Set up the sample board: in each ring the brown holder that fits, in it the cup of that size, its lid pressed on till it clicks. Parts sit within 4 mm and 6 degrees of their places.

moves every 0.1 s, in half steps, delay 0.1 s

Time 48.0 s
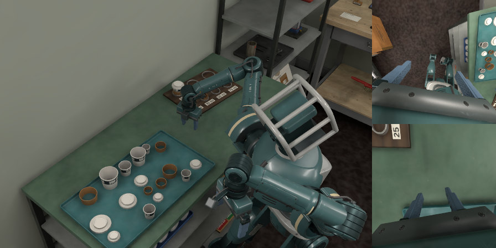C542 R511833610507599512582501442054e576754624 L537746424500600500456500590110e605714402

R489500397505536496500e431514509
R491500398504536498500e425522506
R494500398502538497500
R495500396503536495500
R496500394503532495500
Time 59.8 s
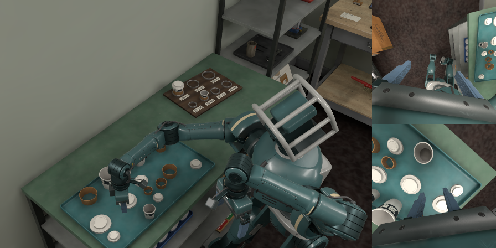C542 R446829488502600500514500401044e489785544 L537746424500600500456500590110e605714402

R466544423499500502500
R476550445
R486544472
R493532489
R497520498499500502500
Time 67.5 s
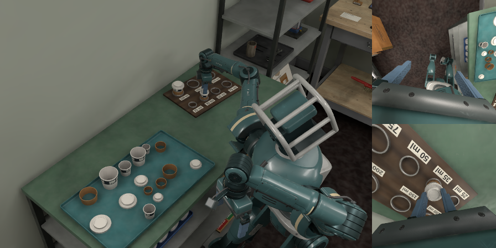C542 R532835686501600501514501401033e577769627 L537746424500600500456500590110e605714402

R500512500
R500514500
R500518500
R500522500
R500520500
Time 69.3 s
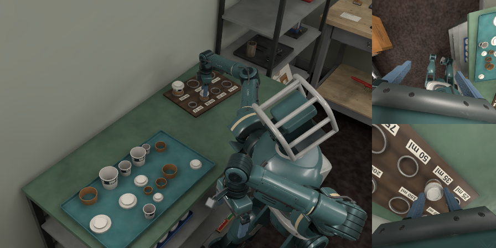C542 R532834686500600501514501401046e578768626 L536746424500600500456500590110e605714402

R481460443500500500510
R475470419501498498500
R468484402499496497500
R465494395499496497500
R465498395499494497500e516486493
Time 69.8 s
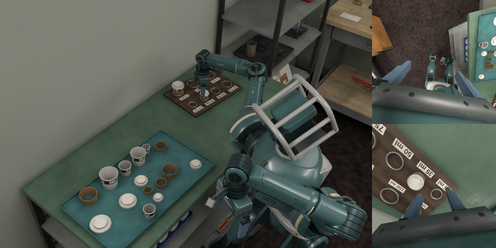C542 R525826667501600502516502401056e586760623 L537746424500600500456500590110e605714402

R468500394500492496500e507490495
R468500394500492496500e497488498
R467500396498492495500e486488501
R465502395498490495500e475490504
R465502395501490494500e468490505
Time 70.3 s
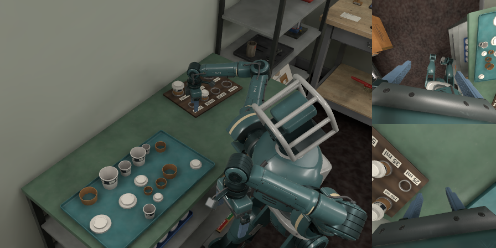C542 R517826642505600503522501402056e586757623 L537746424500600500456500590110e605714402

R465500395501490494500e459496507
R467500396500490496500e452502507
R466500398500492496500e442506509
R466500398501492494500
R467500396501490494500
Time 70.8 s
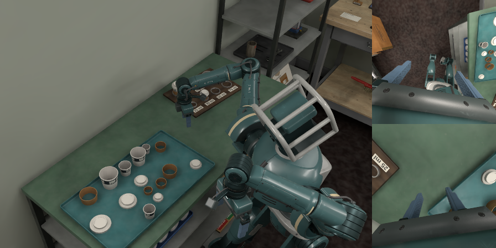C542 R507826613510599505531501405056e574756625 L537746424500600500456500590110e605714402

R467500396500490496500
R465500395500490496500
R465502395501490494500
R465502395501490494500
R466500398502490497500
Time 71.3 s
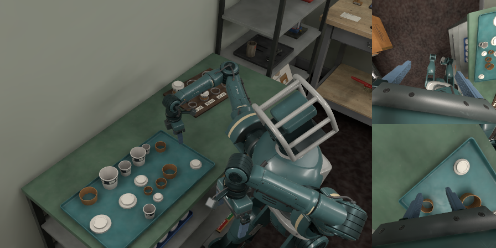C542 R497827582515599507540500408056e544766624 L537746424500600500456500590110e605714402

R466500398502492497500
R467504396502492497500
R465508395500492496500
R465516395499494497500e406558426
R468524399501496498500
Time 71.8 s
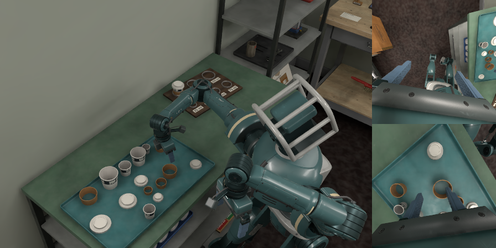C542 R487828554519598509547500412056e516783609 L536746424500600500456500590110e605714402

R473534418
R481544441
R489540466
R496530486
R499516497
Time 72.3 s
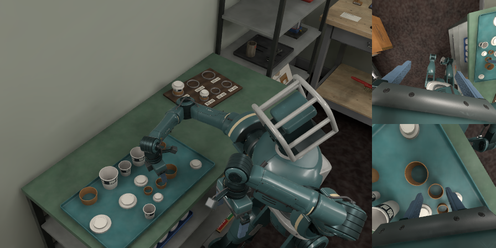C542 R482837538519598511548500412056e506791598 L536746424500600500456500590110e605715402

hold
R500500500
hold
R500502500
R500510500
R502520501
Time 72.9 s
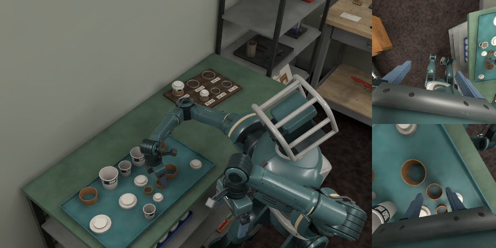C542 R482840538519598510548500412056e507791598 L537746424500600500456500590110e605715402

R502530501
R500536500
R498526499
R500514500
hold
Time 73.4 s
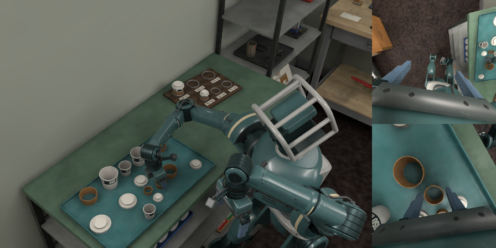C542 R482846538519598510548500412056e507793598 L536746424500600500456500590110e605715402

hold
R500500500500500500486
hold
hold
hold
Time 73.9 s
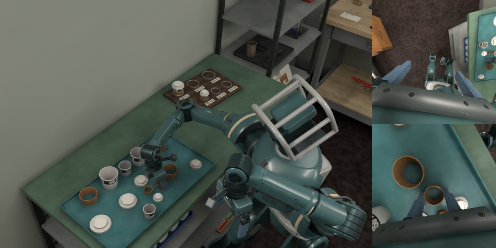C542 R482847538519598510548500412044e507793598 L537746424500600500456500590110e605715402

hold
hold
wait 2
R500484500
R500466500
R499444502
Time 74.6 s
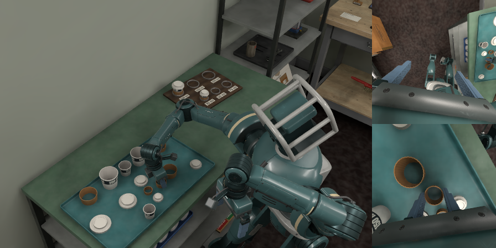C542 R482843538519598510548500412043e507792598 L537746424500600500456500590110e605715402

R502428508
R509422533
R518430561500498500500
R525452586
R529474599501498498500
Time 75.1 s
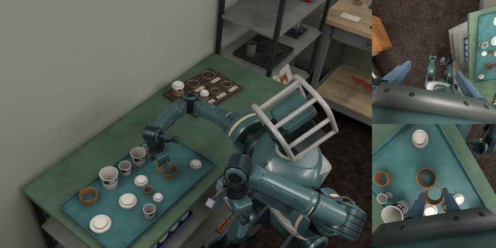C542 R485825550518598510549500413043e514784607 L537746424500600500456500590110e605715402

R530490602501496498500
R531498603
R533500604500494500500
R533500604500494500500
R531500603500494500500
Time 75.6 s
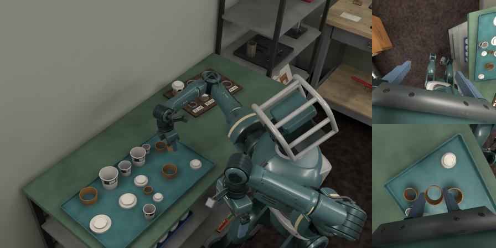C542 R493824575518598511552500415043e534772621 L537746424500600500456500590110e605715402

R533500604501494498500
R536498603501492498500e591460515
R536498603500492500500e587468508
R535500600500494500500e581472502
R537500601502494501500e575476497
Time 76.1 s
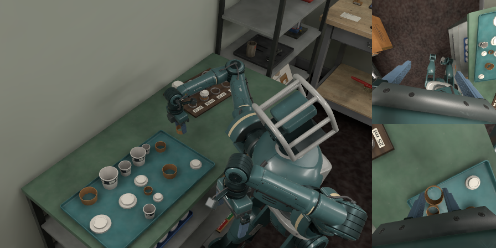C542 R503824603518598513557500418043e559759626 L537746424500600500456500590110e605714402

R538500602502492501500e570482494
R540500603500492500500e564486493
R540500603500492500500e553490491
R539500601500492500500e546494492
R539500601501492498500e541498493
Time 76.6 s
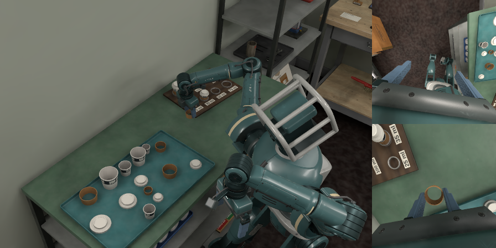C542 R515824633517598514563500423043e580755623 L537746424500600500456500590110e605715402

R542500600503494499500e533500494
R542500600502494501500e529500493
R543498598500492500500e523506497
R543498598500492500500e514510499
R545500599500492500500e509512500
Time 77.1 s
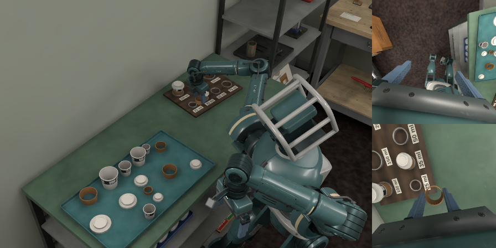C542 R526823657516598515568500427043e586755622 L537746424500600500456500590110e605714402

R545502599e503514502
R546502597503494499500e494514506
R546506597503494499500e489520507
R547512596500494500500
R544524592500496500500
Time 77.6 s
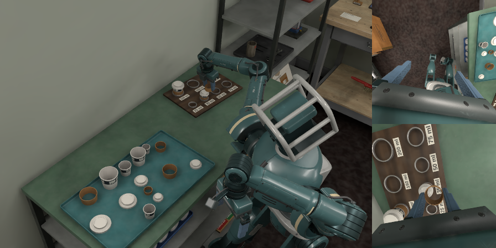C542 R539824683515597516571500430043e586760623 L537746424500600500456500590110e605715402

R542536588
R532548569503498499500
R521554544
R509546524
R501532510
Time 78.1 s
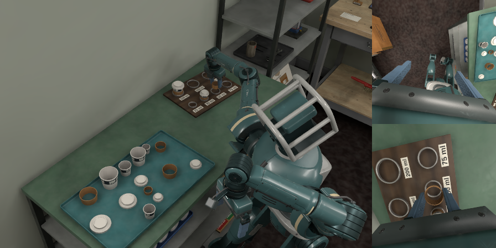C542 R549836702515597517573500431043e576771627 L537746424500600500456500590110e605715402

R499516502
hold
hold
hold
R500508500
R499516502
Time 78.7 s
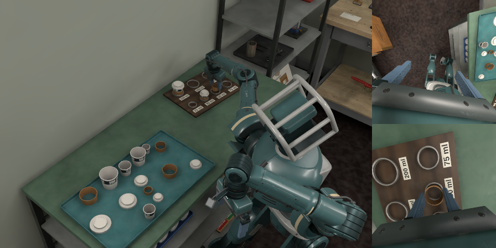C542 R549839702516597517573501431043e576773627 L537746424500600500456500590110e605715402

R497522501
R498522499
R500516500
R500508500
hold
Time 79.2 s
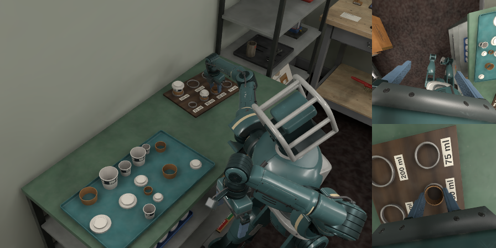C542 R549843702516597517573501431043e575775627 L537746424500600500456500590110e605715402

hold
hold
R500500500499500502517
hold
hold
hold
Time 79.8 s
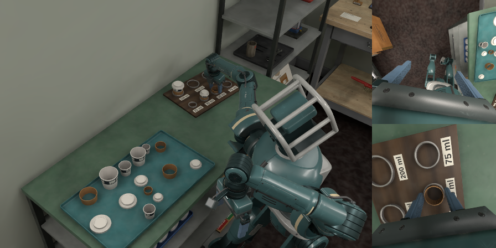C542 R549843702515597517573501431056e575775627 L537746424500600500456500590110e605715402

hold
hold
R500490500
R500470500
R494450490
R486434472e528460495
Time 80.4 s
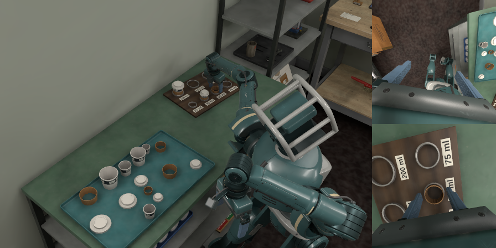C542 R549839702515597517573501432060e576771627 L537746424500600500456500590110e605715402

R475438447
R463454424
R455474410
R451490403
R451500401e518482492
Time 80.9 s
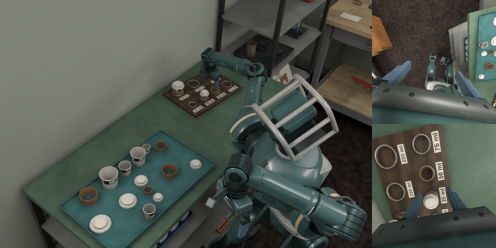C542 R541827686515597517573501432060e585762624 L537746424500600500456500590110e605714402

R452502399e510486494
R453502400e502488497
R453502397e497490498
R454502398e488490500
R454502398498500499500e482494504
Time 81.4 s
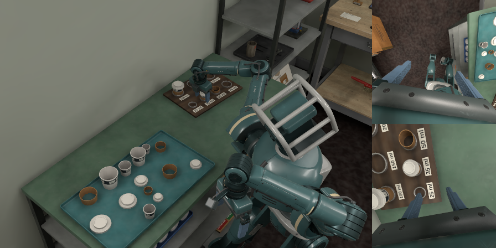C542 R526827657514597517573501432060e586756622 L537746424500600500456500590110e605714402

R456500399e474498506
R456500399e468500507
R457500397e464500507
R457500397e456506509
R460502397e447510509
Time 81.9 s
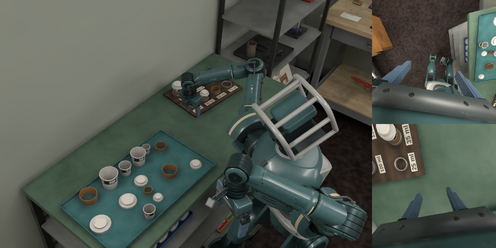C542 R514827630515597517573501432060e577756624 L537746424500600500456500590110e605714402

R459502398e442512509
R462500398e434518506
R462500398
R462500396
R464500397
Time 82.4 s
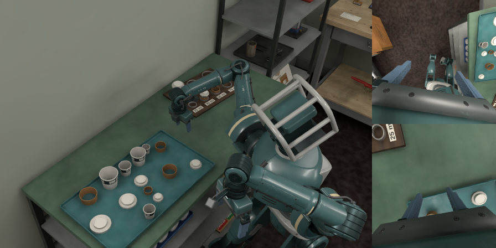C542 R503828602515598516573500432060e558761626 L537746424500600500456500590110e605714402

R464500397500500500500
R464502397
R465502395
R465500395
R467500396
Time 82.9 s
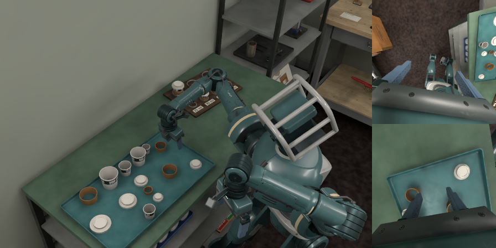C542 R494828576515598516573500432060e537771622 L537746424500600500456500590110e605714402

R468500394
R468500394e408546427
R469500393
R471500394e425526418
R472502392e431508415
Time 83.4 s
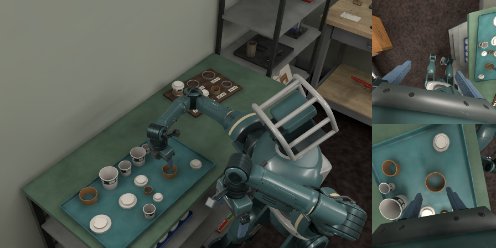C542 R485828548515598516573500431060e512784605 L536746424500600500456500590110e605714402

R472502392e438486414
R475502394e447474415
R475502394e453466409
R474506396e461472407
R476510401e470490407
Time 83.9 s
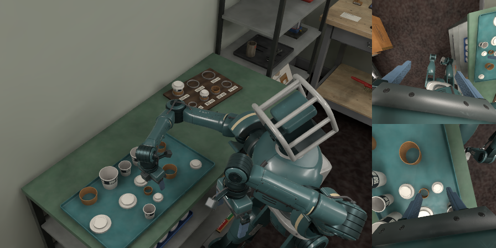C542 R476829516515597516573500431060e493780575 L537746424500600500456500590110e605714402

R481514416e481504420
R487518438e488504440
R491520463e495506465
R495514484
R498506495
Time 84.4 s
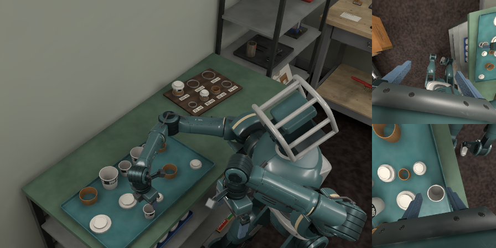C542 R472833499516597516573500431060e489781561 L536746424500600500456500590110e605714402

hold
hold
hold
R502510501
R502524501
